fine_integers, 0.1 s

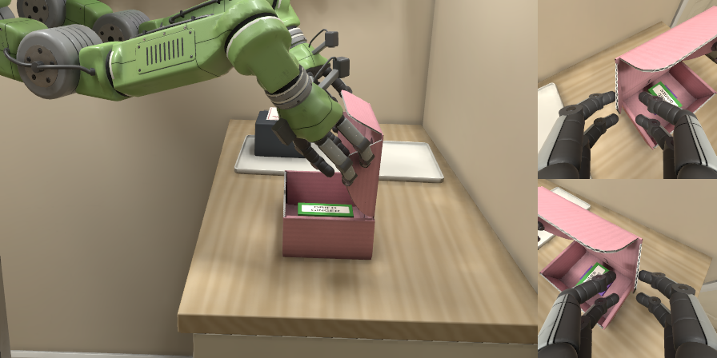R 609 -302 154, 54 35 -77, 55 -84 0, 29, tips 19 -23 147, 18 22 147, -18 20 147, -18 -20 147. L 620 -73 153, 50 -40 -77, -62 -78 0, 29, tips 19 23 147, 18 -23 147, -18 -21 146, -18 20 146. Base. Camera 476 -1289 481, 2 94 -34, 100 -2 3
60917,-30161,15359,-26650,-7903,-9686,2913,1876,-2269,14662,1842,2244,14681,-1842,2046,14669,-1842,-2038,14660,62013,-7327,15313,26020,-9105,9454,2940,1888,2267,14683,1842,-2274,14663,-1842,-2054,14648,-1842,2029,14632,0,0,0

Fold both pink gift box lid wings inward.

60944,-31062,15460,-26299,-8548,-9548,3376,1802,-2310,14736,1842,2544,14681,-1842,2293,14730,-1842,-2268,14699,62138,-6599,15434,25658,-9740,9304,3442,1887,2402,14714,1842,-2674,14663,-1842,-2314,14682,-1842,2256,14667,7,-11,-1
